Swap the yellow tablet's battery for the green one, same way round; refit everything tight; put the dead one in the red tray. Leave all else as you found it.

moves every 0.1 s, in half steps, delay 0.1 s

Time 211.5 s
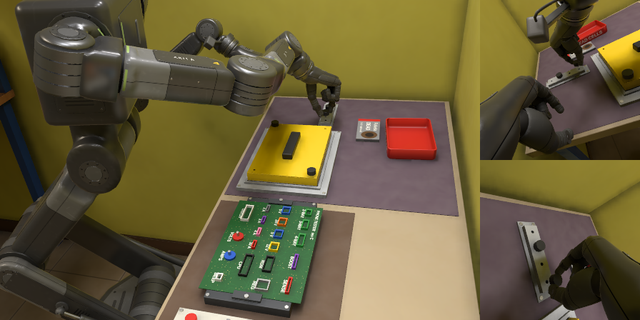C532 R543647546509599487590497544006t515532624i516563625m506544567r490540559l479540554e494590465 L501640572517596477403520514016t515475624i515432626m507456574r490460566l479461559e403638582

R483456436502522501500
R474468415502526501500m500500499r499502499e515492431
R462480408500526500500e511498426 L506498494
R445490410498522499500e504504427 L519498483501498503500
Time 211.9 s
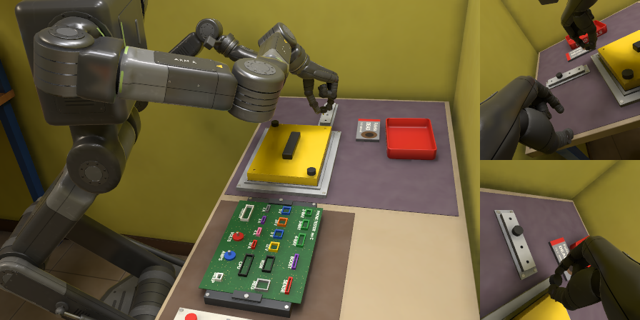C532 R539639533507599487595497530006t515532624i516563625m506544565r490542557l478541552e497588455 L501640572517596477403520514016t515475624i515432626m507456574r490460566l479461559e403638582

R432496417499516502500e498512428 L540498469502498505500
R425498420499510502500e495514431 L565496449502498508500
R423502421499510502500e491516433 L584496434501498510500
R422502423499510502500e488514439 L592494428501496510500
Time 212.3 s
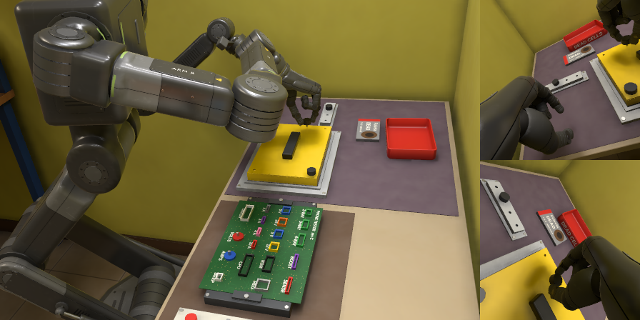C532 R525638516506599487598496520006t515532624i516563625m506544565r490542557l478541552e497590439 L510640564513597478402516513016t515475624i515432626m507456574r490460566l479461559e414640582

R423502421499510502500e485514439 L595494427501496510500
R422500423499508502500e483514443 L593494426501496510500
R422500423499510502500e480516445 L591496429501496510500
R422500423499510502500e479516447 L586496443501496510500e597478469
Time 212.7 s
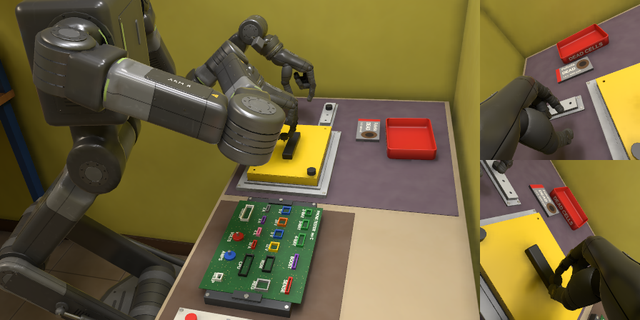C532 R509639500505599486599497514006t515532624i516563625m506544565r490542557l478541552e494593426 L530639550505598479401508510016t515475624i515432626m507456574r490460566l479461559e439641575

R424504426499510502500e477516451 L575498471502492508500e576472499
R431508435497508501500 L558504516503484504500e543478517
R449512451497506501500 L538510560500478500500
R468514471 L524516584498476499500
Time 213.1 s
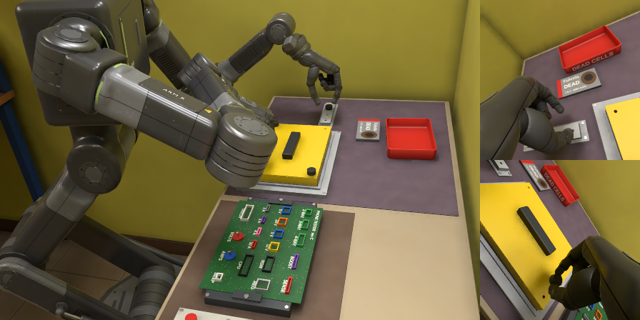C532 R496640486504599486600497507006t515532624i516563625m506544565r490542557l478541552e490596416 L544640547502598481400502503016t515475624i515432626m507456574r490460566l479461559e455636573

R486512488 L517522580498478499500
R495506497 L510532556500486500500
L506538531501492498500
R498500499 L501538510
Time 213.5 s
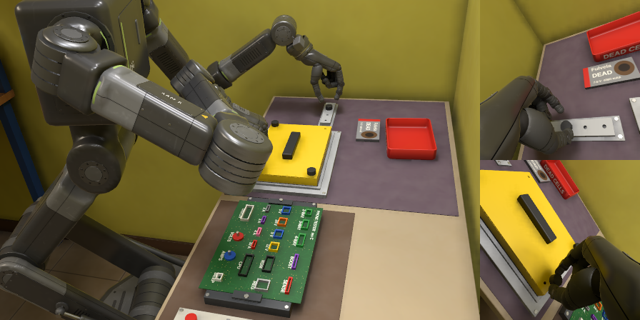C532 R493642484504599485600497506006t515532624i516563625m506544565r490542557l478541552e487598413 L548646561504598480401502490016t515475624i515432626m507456574r490460566l479461559e453635577

L498530499
L497520496
L498510499
hold
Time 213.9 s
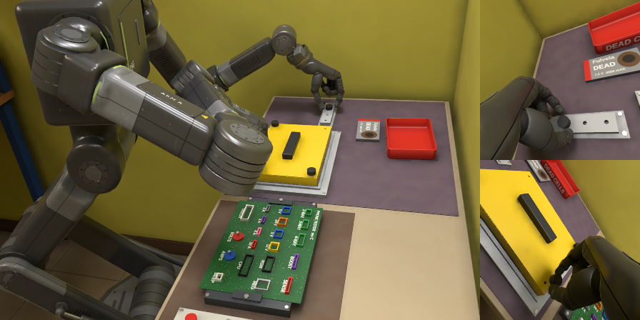C532 R493642483504599485600497506006t515532624i516563625m506544565r490542557l478541552e487598413 L548652562505598480401503489016t515475624i515432626m507456574r490460566l479461559e450637577

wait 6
Lt500495500i500505500
Li500506500
Lt500495500i500506500
Lt500496500i501506500
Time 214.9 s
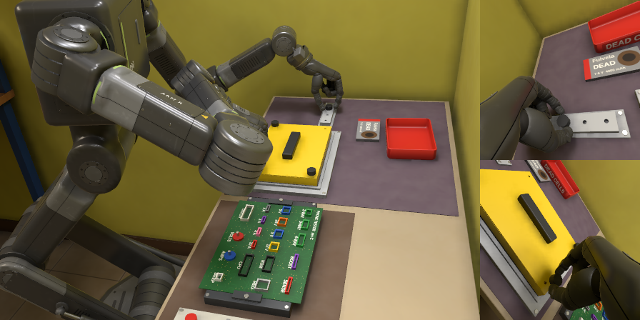C532 R493642484504599485600497506006t515532624i516563625m506544565r490542557l478541552e487598413 L548652562505598480401503489010t515471624i515436626m507456574r490460566l479461559e450637577

Lt500500499i500502500
Lt500496499i501506498m499500499r500500499l500500499
Lt501493498i501508497m500500497r500500497l500500497
Rt502506498i501493498 Li501506498
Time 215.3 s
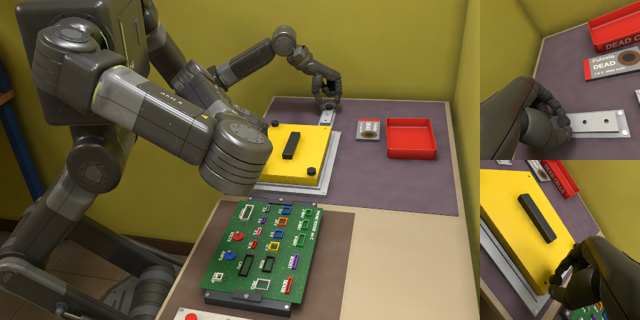C532 R493642484504599485600497506006t515532624i516563625m506544565r490542557l478541552e487598413 L548652562505598480401503489008t515471624i515439626m506456574r490460566l479461559e450637577

R498500499 L498496499t501491498i501506498m500500497r500500497l501499497
R498506499 L498494499m500500497r500500497
R497512501 L498490499m500500497l501499498
R497514501503500499500 L498486499t501493498i501507498m500500497r500500497l500500498
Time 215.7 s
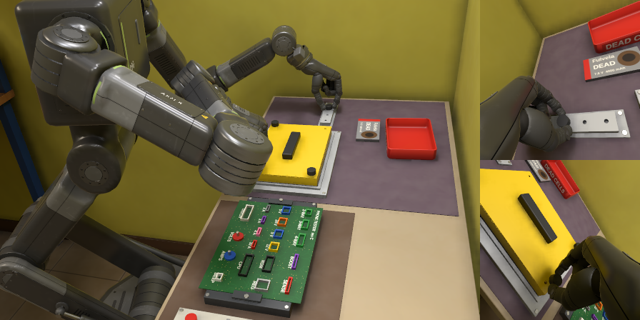C532 R493642484503599485600497506006t516532624i516562625m506544565r490542557l478541552e487598413 L548652562505598480401503489007t515469624i516439625m506456570r490460562l479460556e450637577

R497514501 L498478499
R498512499 L497468496m500500497r500499498l500499498
R498508499 L495460484500504500500
Rt500507498 L488458455500512500500
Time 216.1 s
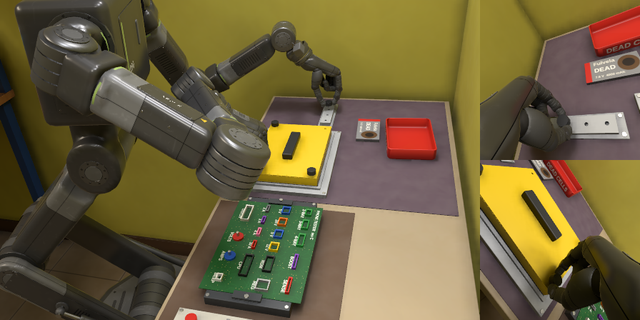C532 R492646484504599486600497507006t516532624i516562625m506544565r490542557l478541552e486600412 L548648562505598480401503489007t515469624i516439625m507456567r490460559l478459553e451636577

L483458427500520500500m500500499r500499499
L478468408501526503500
L477478405500530500500
L481488419500534500500
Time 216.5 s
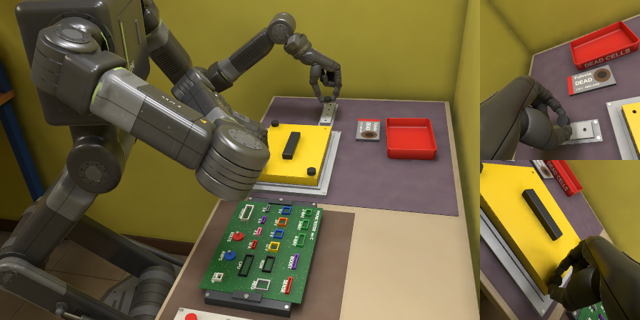C532 R492646484504599486600497506006t516532624i516562625m506544565r490542557l478541552e486600412 L545640549502598480400503501007t515469624i516439625m507456565r490459558l478458552e455635575

L486494438500536500500
L491496454499538502500
L491498458497538501500
L492496461498538499500
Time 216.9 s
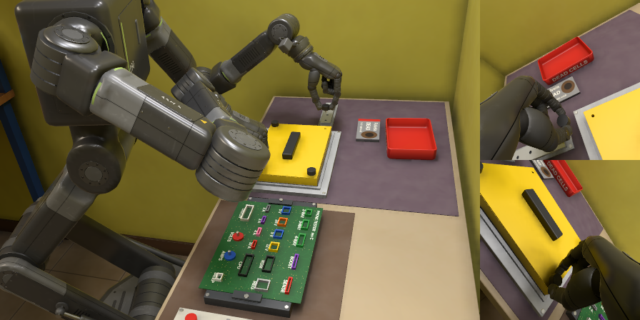C532 R492646484504599486600497506006t516532624i516562625m506544565r490542557l478541552e486600412 L542639535497598481403502526007t515469624i516439625m507456565r490459558l478458552e458634573

L493500462500536500500
L493504467500534500500
L494510474500526500500
L495512484500514500500
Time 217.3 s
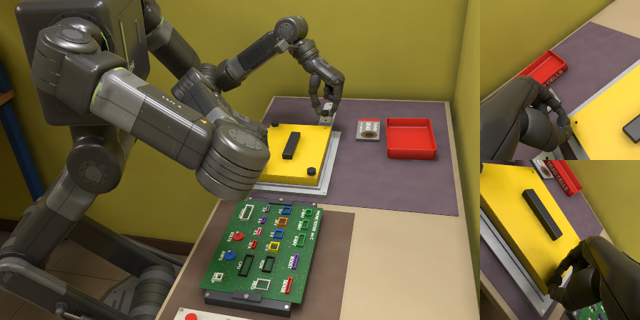C532 R492646484504599486600497506006t516532624i516562625m506544565r490542557l478541552e486600412 L540639527492598482413502550007t515469624i516439625m507456565r490459558l478458552e462632573

Rt500506499 L498512492498506499500
L498506499
hold
hold
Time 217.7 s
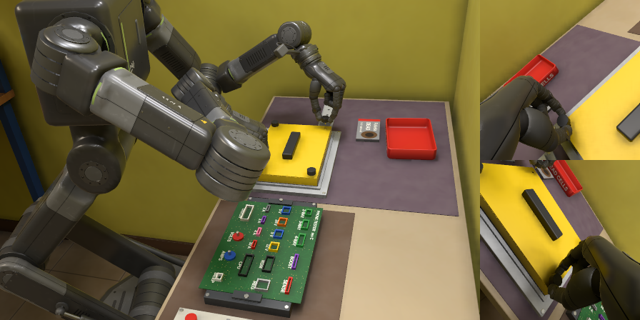C532 R492646484504599486600497506006t516532624i516562625m506544565r490542557l478541552e486600412 L540642525491598482417503556007t515469624i516439625m507456565r490459558l478458552e462632573

hold
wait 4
L499504497502500501500
L499510497
L499514497
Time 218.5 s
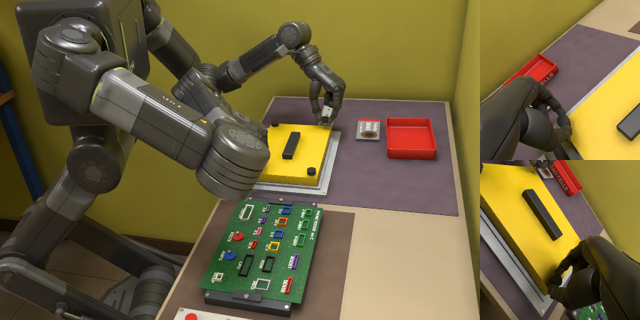C532 R492646484504599486600497506006t516532624i516562625m506544565r490542557l478541552e486600412 L540643525491598482417502555007t515469624i516439625m507456565r490459558l478458552e462632573

L498514499499500502500
Rt499507498 L498512499
L498508499
hold
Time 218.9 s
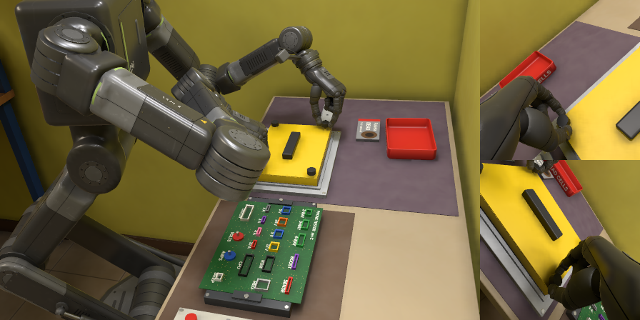C532 R492646484504599486600497506006t515532624i516562625m506544565r490542557l478541552e486600412 L540646525490598482417501555007t515469624i516439625m507456565r490459558l478458552e461633572

hold
hold
R502498505498500499500t500503499i501496499 L494496499501500498500t500496499i500504499
R505496512t501500500i500499500 L486496497t500499500i500500501
R516496525t500499500i500501500 L472496493501500498500t500501500i500499500
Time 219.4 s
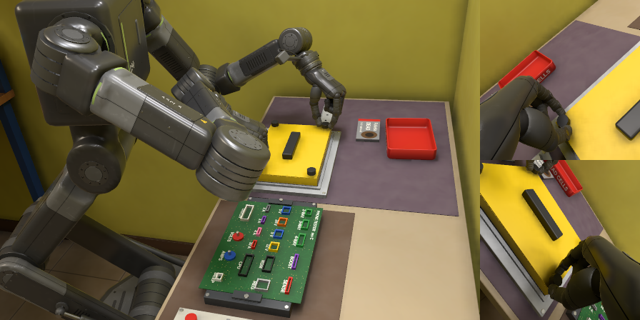C532 R493646484504599486600497506007t515531624i516562625m506544565r490542557l478541552e486600413 L540646525490598482417502555007t515469624i515439625m507456565r490459558l478458552e460633572

R518496533500500500500t501500500i499503500 L464498487t500503500i500500499
R487496523t501500499i500504500e509506530 L495498477t500504500i500499499
R452498501i500502500m500500501e500512516 L536498472i500497500m500500502r500500501l500501501e535486487
R457500458t500498500i500501500m500501503r500500502l500500502e487502470 L558496507m500499503r500500502l500502503e545472513
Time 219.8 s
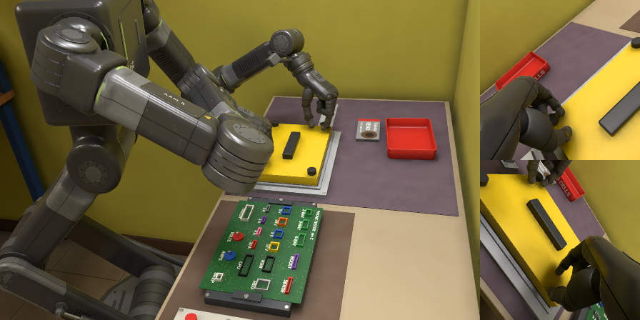C532 R494646489504599485600497506010t515529624i515564625m506544565r490542557l478541552e488601418 L536646522491598483417502555010t515471624i515437625m507456565r490459558l478458552e458635572

R488500430m500501504r501497504l500499503e477484426 L549498548m500499504r500501506l500501502e531474535
R531498439i499500500m500500506r500498506e482470429 L510496565m500499503l500500502
R551502473i499491499m500499504l500500502e495474463 L472496551t490492499l500500502
R543498533500502500500i500496500m500500502r500501503l500500502e518494530 L441500495t497496500m499500502r500500502
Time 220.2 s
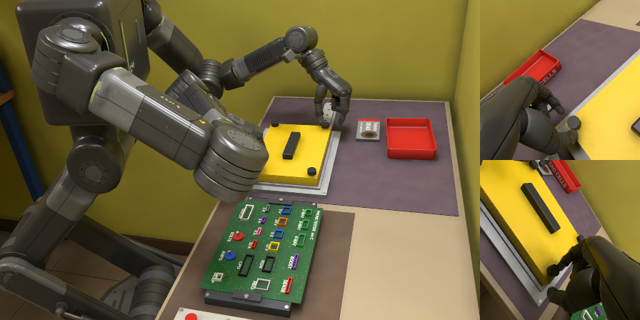C532 R491646480504599485600497507014t515528624i516569626m506545569r490540561l478540555e485599409 L544646528491598483417502555017t517476625i515434626m507455569r490460563l478460555e463631576

R511498568i499499500m500500502r500500502e526514574 L447500455t499499500r500500502l500500502
R467496560r500500502l501500502e518526571 L486498435m500500502
R445494522t510508500e502524538 L528500449i501509498l501500502
R456498464t503504500m500499501e487508474 L556496501i500502499
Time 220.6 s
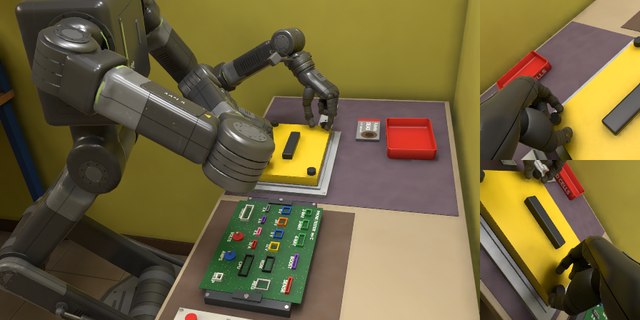C532 R494646488503599485600497506016t513524625i515566626m506544573r490540565l478540557e488600418 L536646523491598483417502555014t515472624i515432626m506455571r490460565l478460557e458634575

R488500430l500499501e476484427 L550496546m500501501
R529500439t499500500m500500501e483470427 L509498567l500501501
R551502473i499491498 L472496555t490493499m500501501
R542498535l501500501 L442500498t496495499m500501501
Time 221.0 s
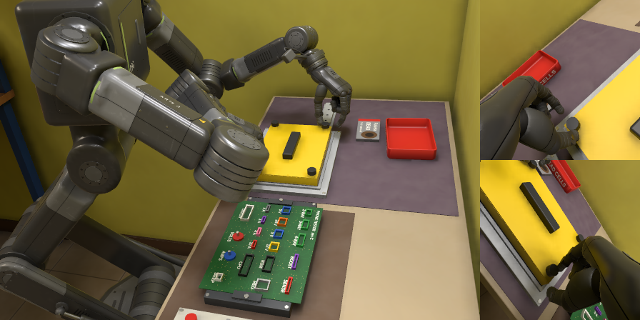C532 R491646480504599485600497506013t516528625i515568626m507543574r490540566l478539559e485598409 L544645528491598483417502555017t518476625i515434625m507455572r490460566l479460559e463631576

R510498569 L448498453t499499500
R465498559e518524571 L487498433m500500501
R445496522t510508499e503520540 L525500446i502509499
R456498464i500501500e488504475 L556496501t501500500i500503500
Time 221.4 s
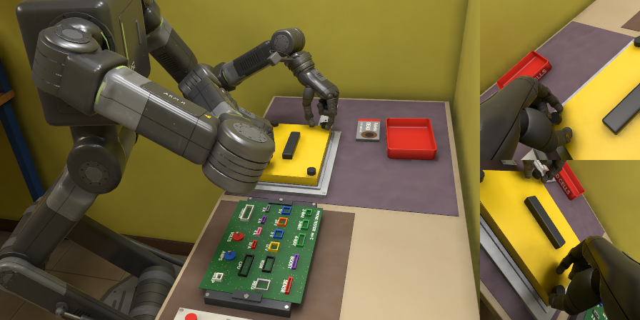C532 R494646488503599485600498506016t512524625i515566625m507544574r490540566l479539560e489600418 L536646523491598483417502555014t514472624i515432625m507456573r490460566l478461559e458634575

R488498430t501501500e478484428 L549498548i500501500
R529500439i499499500e482472429 L510498565
R550502475i499491499e495474463 L469496552t491493499
R542498535e518494530 L441500495r500500501
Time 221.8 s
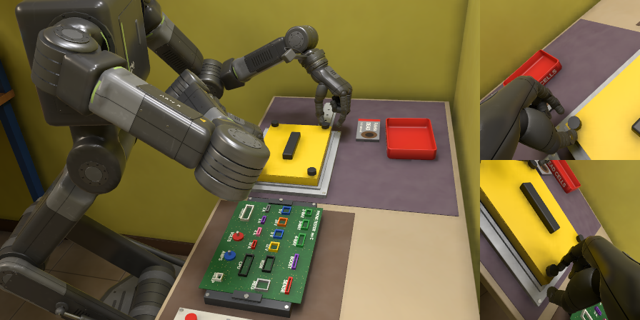C532 R491646480504599485600497506014t516528624i515569625m507544574r490540566l479539560e486598409 L544646528491598483417502555015t517475625i515434625m507456574r490460566l478461559e463631577

R510496569i500499500e526514574 L448498453t499499500
R467496560e516524570 L487498433
R445494522t511508499e501524539 L525500450
R454500463t504505499e487508474 L555496503
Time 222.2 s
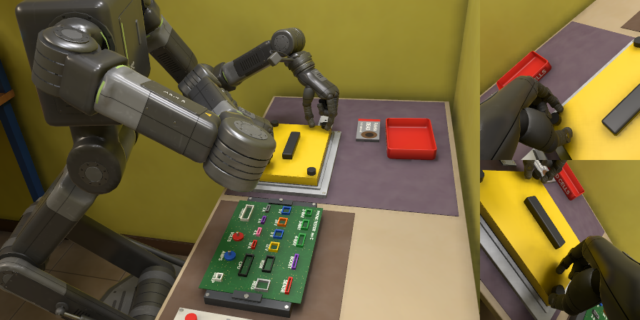C532 R494646488503599485600497506016t513524625i515566625m507544574r490540566l479539560e489599418 L536646523491598483417502555013t514472624i515432625m507456574r490460566l479461560e458634575

R488500430t500501500e478486428 L549498548t501500500
R531500439e482470429 L510496565
R551500473i499490498e495472463 L471496553t490493498
R541496534i500497500e516494529 L441500495t497497499
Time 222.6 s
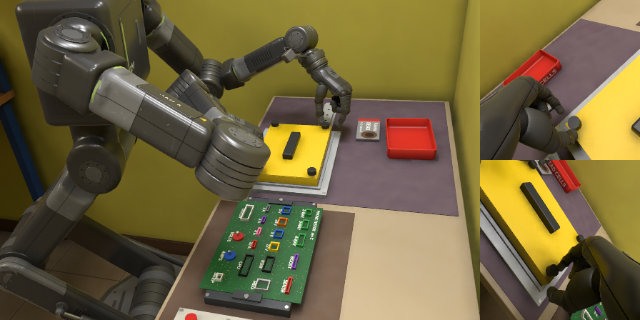C532 R491646480504599485600497506014t516528624i515569626m507544574r490540566l479539560e486597409 L544646528491598483417502555016t517475625i515434625m507456574r490460566l479461560e463631577

R507498570e526516574 L448498453
R467498560e518526571 L487498433
R445496522t510508500e501524539 L526500448
R454498463t503504500e487508474 L556496501
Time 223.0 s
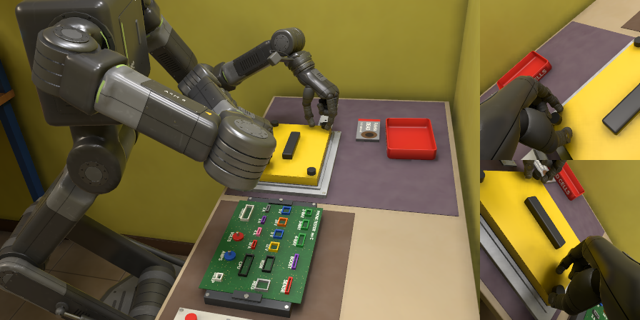C532 R494646488503599485600497506016t513524625i515566626m507544574r490540566l479539560e489598418 L536646523491598483417502555013t514472624i515432626m507456574r490460566l479461560e458634575

R488498430t500501500e478484428 L549496548
R531500439e483470427 L510498565
R552502472i499490498e494472460 L471496553t490494499
R542498535i500497499e516494529 L441500495
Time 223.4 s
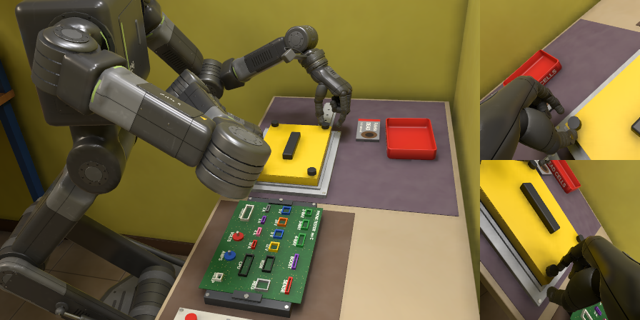C532 R491646480504599485600497506013t515528625i515569626m507544574r490540566l479539560e486597409 L544645528491598483417502555015t517475625i515434625m507456574r490460566l479461560e463630577

R507498570e526516574 L448498453t500499500
R467496560e518526571 L487498433i500501500
R445494522t511507499i500501500e502524538 L526500448i502509499
R457498462t504504499e487506474 L555496503i500502500
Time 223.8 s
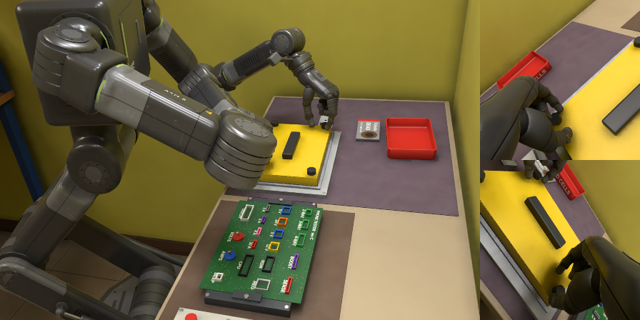C532 R494646488503599485600497506015t512524625i515566625m507544574r490540566l479539560e489598418 L536646523491598483417502555014t515473624i515432626m507456574r490460566l479461560e458634575

R488500430t501501500e478484428 L549498548
R528500440t499500500i499499500 L510498565
R550502475i499491499 L471496553t490494499
R542498535 L440500497t496496499
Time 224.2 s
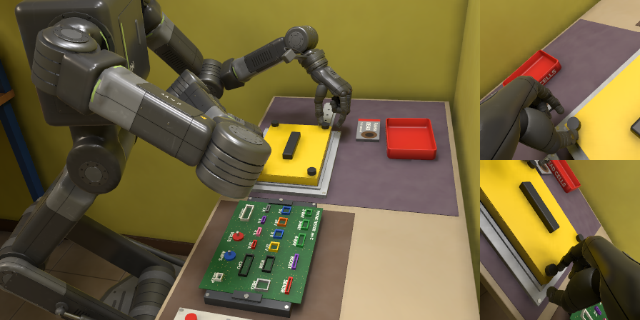C532 R491646480504599485600497506014t516528624i515569626m507544574r490540566l479539560e486597409 L544646528491598483417502555016t518476625i515434626m507456574r490460566l479461560e463631577

R510498569i500499500e526512574 L447498455t499499500
R466496561e519522572 L487498433
R444494524t511507500e505522541 L527500446i502510498
R454498463e487508477 L556496501t501500500i501503499
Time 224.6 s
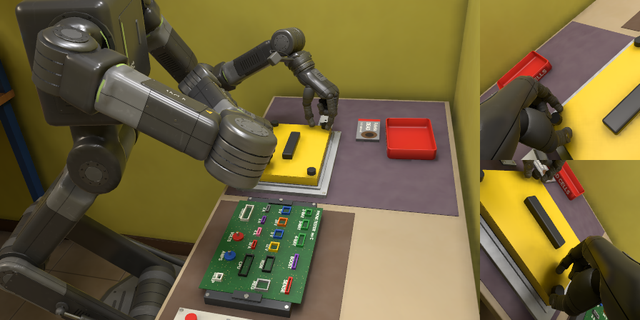C532 R494646488503599485600497506016t512524625i515566625m507544574r490540566l479539560e490598418 L536646523491598483417502555014t514472624i515432626m507456574r490460566l479461560e458633576

R488500430t501501500e478484428 L549498548
R531500439t499500500 L510496565i499499501
R550502475i498491498 L469494552t489494499
R541498534 L441500495t496497499
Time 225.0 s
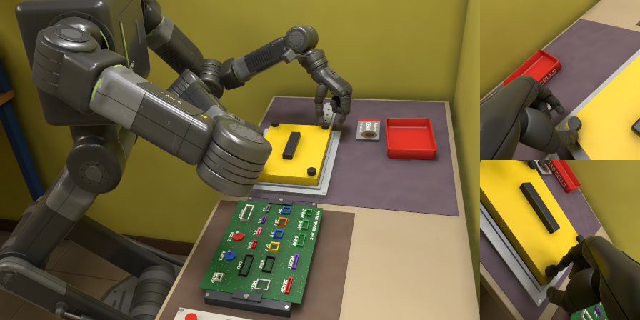C532 R491646480504599485600497506014t516527624i515568626m507544574r490540566l479539560e487596409 L544646528491598482417502555016t518476625i515434625m507456574r490460566l479461560e463630577

R509496571e527512575 L447500455t499499500
R467496560e519522572 L487498436t501500500i501502499
R443494525t513506501i500501501e505522541 L526500448i502509498
R455498466t507505500e487508477 L555496503i501502499
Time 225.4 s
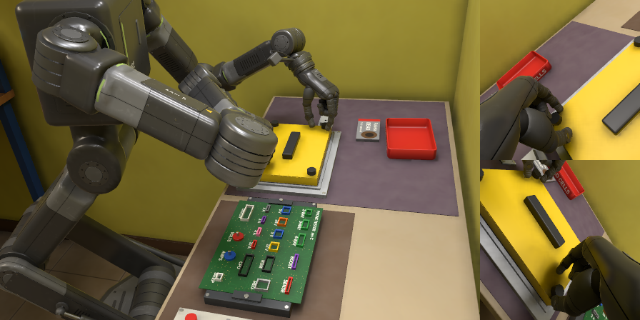C532 R494646488504599485600497506017t510523625i515566625m507544574r490540566l479539560e490597418 L536646523491598483417502555014t514473624i515432626m507456574r490460566l479461560e458633576

R488500430t501501500e478484428 L549498548
R529500439 L510496565
R554504464i497493498 L471496557
R543498533 L444498499t491495499i499500500
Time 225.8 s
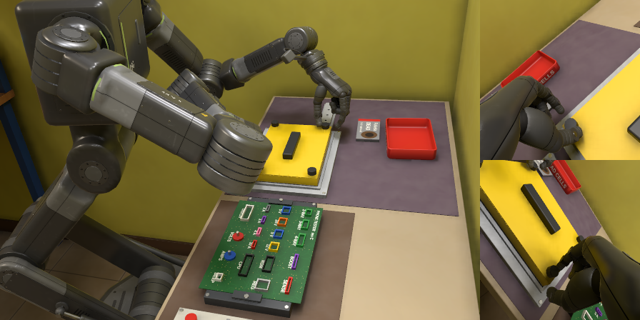C532 R491646480504599485600497506014t515527625i515570626m507544574r490540566l479539560e487596410 L543646528491598482417502555017t522477625i516434625m507456574r490460566l479461560e463630577

R512498570e527512575 L448500453t498498500
R466496561e519522572 L487498433
R440494526t516505501e505524544 L524500445t501500500i502509499
R452498467t510507499e488508480 L555494503i501503500
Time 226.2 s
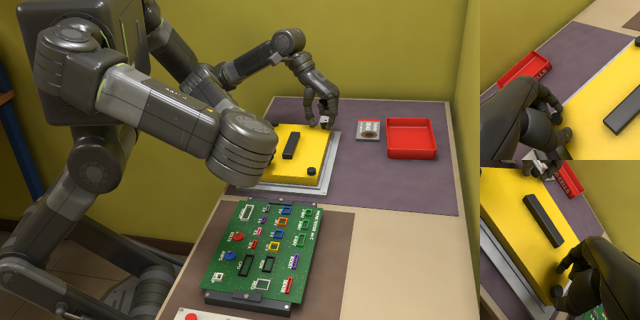C532 R494646488503599485600498506018t508522625i515566625m507544574r490540566l479539560e490597418 L536646522491598483417502555014t514472624i515432625m507456574r490460566l479461560e458633576

R488500431t502502499 L549498548i500501500
R531498439t499500500 L510496565
R559502459 L472496555t490497500e463508534
R542500523i498495499 L443498491t494497499e458520506
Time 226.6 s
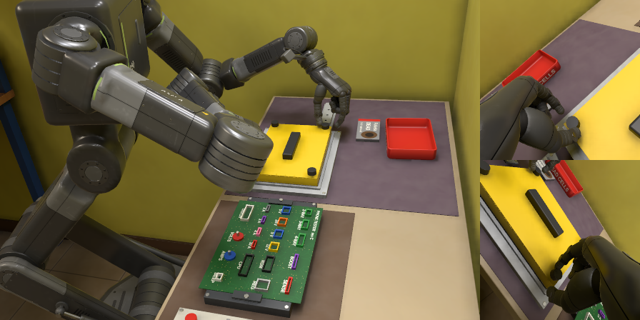C532 R491646481504599485600497507014t516528624i517570626m507544574r490540566l479539560e487596410 L543646529491598482416502555016t520476625i515434625m507456574r490460566l479461560e463630577

R509498567 L447498450t498499500i500499500e471522482
R467496560 L486498435
R441494529t514505500 L526500448i501508499
R454496468t508506499e490504481 L555496503
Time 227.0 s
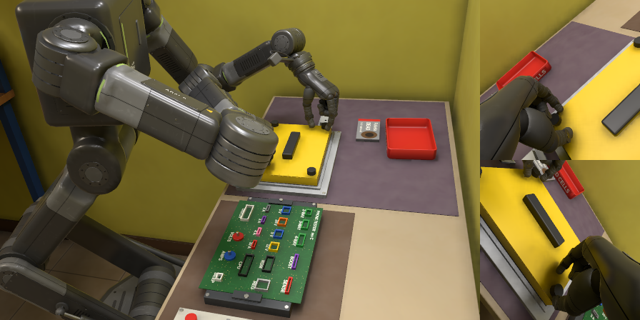C532 R494646488503599485600498506017t509523625i515566625m507544574r490540566l479539560e490597418 L536646522491598483417502555014t515473625i515432625m507456574r490460566l479461560e458634575

R483498431t501502500e480480432 L553498545i500501500
R501500436t499500500i499500500 L535498549
Ri496498500 L522494530t490497499
Ri497495499 Lt491494498
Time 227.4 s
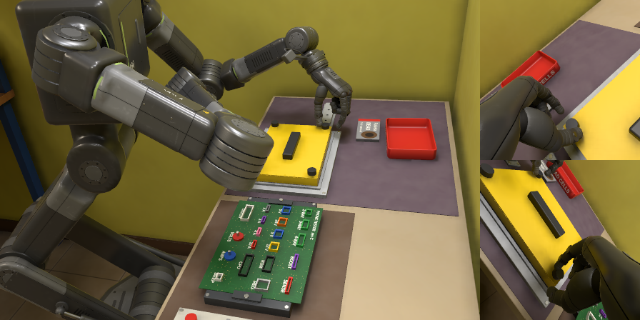C532 R489644483505599487600496508014t516528624i518571626m507544574r490540566l479539560e488596412 L545646528491598482416502555018t522478626i515434625m507456574r490460566l479461560e464630575

R499508490i499496499 Lt498498499
Ri499498500
Ri500500501
Ri500501500 L496498503
